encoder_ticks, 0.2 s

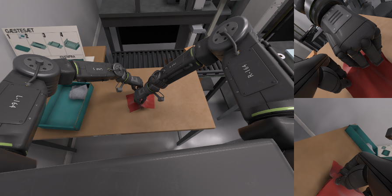R joints 92 14 -144 89 1 12 76, 442 -10 855, 0 1 -100, -5 100 1, 0, tips 14 33 105, 18 44 106, 5 44 106, -10 40 103, -23 40 92. L joints 81 14 -126 67 -33 27 105, 525 -3 855, 0 -2 -100, -5 100 -2, 0, tips 15 -32 105, 18 -44 106, 3 -42 106, -11 -38 103, -23 -40 91. Torso joints 817. Base. Head -7 60. Camera 121 -8 1470, 49 -6 -87, -12 -99 0
3095,2204,411,3061,2064,2187,2918,0,14,33,105,18,44,106,5,44,106,-10,40,103,-23,40,92,2965,2211,616,2806,1672,2355,3243,0,15,-32,105,18,-44,106,3,-42,106,-11,-38,103,-23,-40,91,817,0,0,2048,1970,2732

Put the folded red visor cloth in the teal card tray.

3128,2206,405,3090,2070,2187,2930,0,20,75,78,15,18,92,4,31,98,-10,38,102,-23,40,92,2995,2219,608,2835,1673,2355,3262,0,20,-72,79,15,-18,92,5,-28,98,-11,-38,103,-23,-40,91,817,0,0,2048,1970,2732
